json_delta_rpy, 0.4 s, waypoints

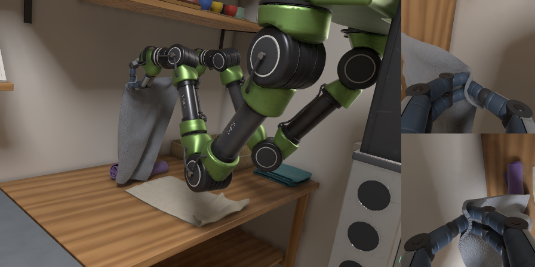R 670 -81 395, 71 -1 -70, -70 8 -71, 0, tips 0 -5 142, 12 6 144, -12 6 145. L 682 125 385, 72 0 -70, 69 11 71, 0, tips 0 6 142, 12 -8 144, -12 -7 144. Base. Camera -284 892 533, 62 -75 -23, -74 -66 13

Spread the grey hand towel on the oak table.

{"right": {"position": {"x": -1.4, "y": -6.4, "z": 1.2}, "rotation": {"roll": 0.3, "pitch": -0.1, "yaw": -0.1}, "thumb": {"thumb_x": 0.0, "thumb_y": 16.5, "thumb_z": -9.0}, "index": {"index_x": 0.0, "index_y": -14.5, "index_z": -7.1}, "middle": {"middle_x": 0.0, "middle_y": -14.8, "middle_z": -7.2}}, "left": {"position": {"x": -0.3, "y": -5.6, "z": 1.1}, "rotation": {"roll": 0.5, "pitch": -0.1, "yaw": -0.5}, "thumb": {"thumb_x": 0.0, "thumb_y": -16.2, "thumb_z": -9.5}, "index": {"index_x": 0.0, "index_y": 13.4, "index_z": -6.3}, "middle": {"middle_x": 0.0, "middle_y": 14.1, "middle_z": -6.6}}, "base": {"forward": 0.0, "left": -0.1, "turn_left": 0.0}}
